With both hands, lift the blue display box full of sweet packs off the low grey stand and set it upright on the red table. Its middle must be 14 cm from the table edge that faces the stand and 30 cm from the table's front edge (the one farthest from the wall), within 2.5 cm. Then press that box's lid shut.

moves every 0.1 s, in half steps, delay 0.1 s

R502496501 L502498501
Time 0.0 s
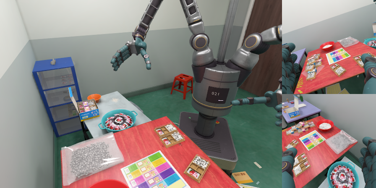C529 R484587501482550415402501521202t500381732i537616735m500616735r463616735e564452579 L646615413405507469473530591202t500620732i537383734m500383734r463383734e758501448

Lt500487506i500507503m500507503r500507503
Lt500440517i500522509m500522509r500522509
Lt500388512i500572516m500572516r500572516
Lt500350485i500588512m500588512r500588512
Lt500365463i500584504m500584504r500584504
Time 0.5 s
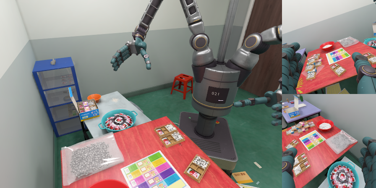C529 R484587501482550415402501521202t500381732i537616735m500616735r463616735e564452579 L646615413405507469473530591103t500553749i537422748m500422748r463422748e758501448

Li500547498m500547498r500547498
Li500519498m500523497r500519498
Lt500466477m500527497
L502496501t500470479m500527498
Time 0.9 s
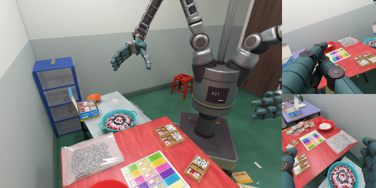C529 R484587501482550415402501521202t500381732i537616735m500616735r463616735e564452579 L646615413405507469473530591000t500474732i537485749m500454752r463485749e758501448

Rt500497499i500503499m500503499r500503499 Lt500473480m500527498
Rt500489493i500511494m500511494r500511494 Lt500475480m500525498
Rt500478485i500521488m500521488r500521488 Lt500473478m500531497
Rt500473480i500519488m500519488r500519488 Lt500471476
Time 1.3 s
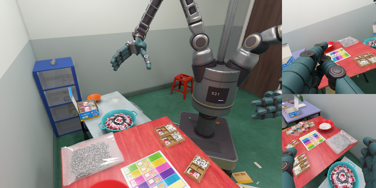C529 R484587501483550415402501521202t500376729i537622732m500622732r463622732e564452579 L646615413405507469473530591000t500475733i537485749m500452753r463485749e758501448

Rt500476482i500520487m500520487r500520487 Lt500470475m500521499
Rt500484487i500515489m500515489r500515489 Lt500469475m500521499
Rt500492493 Lt500468473m500520499
Rt500498497i500505496m500505496r500505496 Lt500470475m500516499
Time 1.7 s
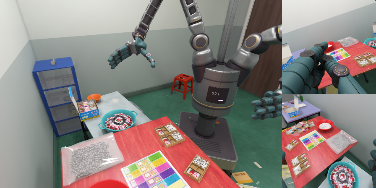C529 R484587501482550415402501521202t500352711i537643719m500643719r463643719e564452579 L646615413405507469473530591000t500476732i537485749m500455753r463485749e758501448

Rt500504502i500501499m500501499r500501499 Lt500469472m500525498
R498502506t500512510i500493503m500493503r500493503 L495500509503502500500t500468472
R491512513500502500500t500512512i500487508m500487508r500487508 L484502518506506500500t500472475m500515499
R479526524500506500500t500503503i500499500m500499500r500499500 L466506531511512499500t500471474m500526498
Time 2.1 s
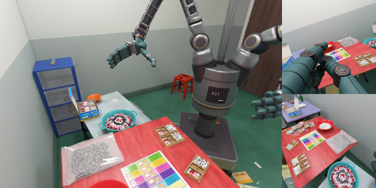C529 R484587501482550415402501521202t500353711i537646716m500646716r463646716e563452579 L645615414405508470473530592000t500474729i537485749m500452753r463485749e758501448

R470538532501508498500t500505502i500496501m500496501r500496501 L449512544518520497500t500469474m500517499
R461550540504512498500t500504503i500495503m500495503r500495503 L433516556525526492500t500471475m500526498
R454560545504514498500t500508505 L424518564530532489500t500468474m500517499
R451562548504516498500t500515509i500490506m500490506r500490506 L419518567534536485500t500468473m500526498
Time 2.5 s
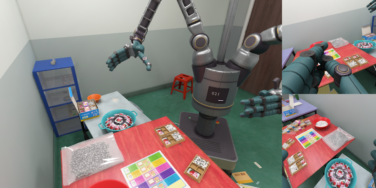C529 R478595507479551417403501525202t500361717i537639719m500639719r463639719e556456580 L636618422402512483485519597000t500475729i537485749m500452753r463485749e752501445

R449564551504520498500t500523510i500488505m500488505r500488505 L416520568537540479500t500468474m500517499
R451562551507522498500t500517508i500491504m500491504r500491504 L415518569535540472500t500468473m500526498
R451564551507522498500t500491496i500504499m500504499r500504499 L415518569531538466500t500469474m500517499
R453562549507524498500t500488495i500507498m500507498r500507498 L415516569528534461500t500468473m500526498
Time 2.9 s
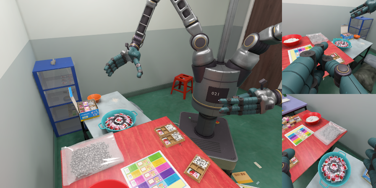C529 R466610517469554422408502538202t500381728i537626726m500626726r463626726e543465583 L616624439406528518516490598000t500475729i537485749m500452753r463485749e730494442

R451564551507524498500t500496498i500501500m500501500r500501500 L413516571524530457500t500469474m500517499e393464508
R453562549507526498500t500492496i500503499m500503499r500503499 L412516572518524455500t500468473m500526498e411472511
R453560549508526497500i500502499m500502499r500502499 L413516571511520454500t500469474m500517499e419478512
R452560546510526498500 L413514573505514454500t500468473m500526498e415478516
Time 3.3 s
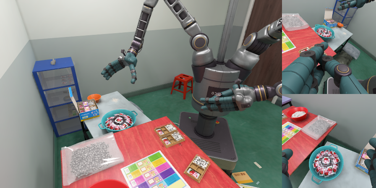C529 R455625527458558430415503552202t500369723i537632724m500632724r463632724e534472585 L598629454423548542529467590000t500474729i537485749m500453753r463485749e710489443

R451560548510526498500 L412514575498508456500t500469474m500516499e407476523
R453562546508528497500 L412516578493502459500t500468473m500526498e406474530
R451560548507528498500 L412516578487498466500t500469474m500516499e403476536
R453560546508526499500 L415516577485492471500t500468473m500526498e398474545
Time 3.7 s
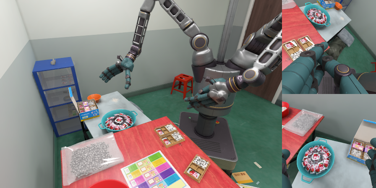C529 R445637536450562439424502565202t500364721i537634723m500634723r463634723e528478585 L583634467442566547525459588000t500474729i537485749m500452753r463485749e695485447

R451560548510526498500 L415516580481488479500t500469474m500517499e392470555
R451560545508526497500e460546497 L418518583482484487500t500468473m500526498e401478554
R450560546507526498500 L421520583481480494500t500469474m500517499e413492544
R451562548507524498500 L422522578484478500500t500468473m500526498
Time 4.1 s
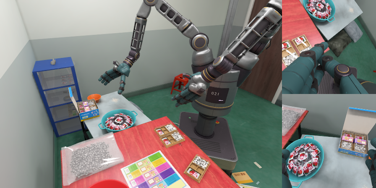C529 R433652547441566453438500578202t500364721i537634723m500634723r463634723e518490586 L563639485452581534510467594000t500474729i537485749m500452753r463485749e670479459

R451560545507522498500 L424522580486476507500t500469474m500517499
R448562542507522498500 L424524577492476512500t500468473m500526498
R448564539508520499500 L427524579496478517500t500469474m500517499
R449564538508520499500e461568485 L423522574500480521500t500468473m500526498e460638418
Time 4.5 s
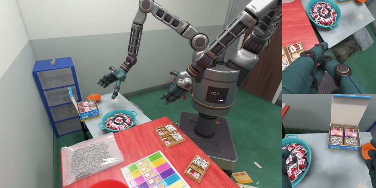C529 R423665555437568463448499585202t500364721i537634723m500634723r463634723e512498584 L548644499446582520498475597000t500474729i537485749m500451753r463485749e661486458

R449566535506518500500e461572487 L424522577505482522500t500469474m500517499e449646433
R447568534504514501500e461576487 L421524577508484525500t500468473m500527498e445654445
R445570527504510501500e462584489 L422526576510486525500t500469474m500518499e442662453
R450566518503508500500 L429524568509488521500t500468473m500527498e444642473
